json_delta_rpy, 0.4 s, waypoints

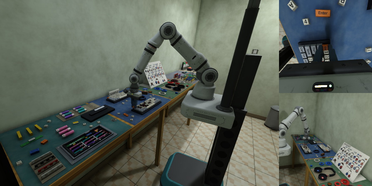R 511 213 44, -1 0 -100, 98 -18 -1, 17. Base. Camera 35 1050 523, 43 -83 -36, -88 -47 3

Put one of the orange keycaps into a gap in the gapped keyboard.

{"arm": {"position": {"x": 0.1, "y": -0.2, "z": 0.0}, "rotation": {"roll": -0.3, "pitch": 0.1, "yaw": 0.3}, "grip": 0.29}}
